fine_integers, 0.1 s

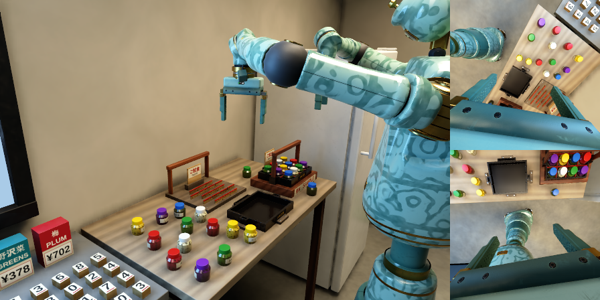R 332 -170 452, 0 0 -100, 0 -100 0, 110. L 510 118 436, 0 0 -100, 99 13 0, 110. Base. Camera 131 998 642, 42 -85 -31, -89 -45 1
33187,-17013,45240,-31404,2,-12,11000,50965,11814,43588,-20678,-23635,-13,11000,0,0,0

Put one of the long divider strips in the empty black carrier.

33188,-17003,45236,-31417,0,10,11000,50913,11809,41798,-20678,-23635,-5,11000,0,0,0
